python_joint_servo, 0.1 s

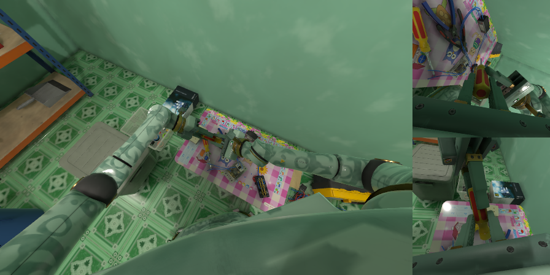R joints 30 47 -53 119 164 36 8, 509 -120 461, 65 50 -58, 74 -59 32, 25. L joints 64 5 -54 63 113 -86 33, 528 -93 469, -38 -76 -53, -15 -52 84, 25. Torso joints 18. Camera 298 -17 1012, 38 -11 -92, -29 -96 0
right.servo_j([0.521, 0.813, -0.925, 2.076, 2.862, 0.629, 0.146])
right.gripper.move(0.025)
left.servo_j([1.124, 0.089, -0.935, 1.105, 1.979, -1.500, 0.584])
left.gripper.move(0.025)
torso.move(0.018)

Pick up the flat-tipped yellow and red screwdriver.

right.servo_j([0.520, 0.812, -0.924, 2.076, 2.861, 0.627, 0.147])
right.gripper.move(0.000)
left.servo_j([1.123, 0.091, -0.935, 1.107, 1.980, -1.500, 0.586])
left.gripper.move(0.015)
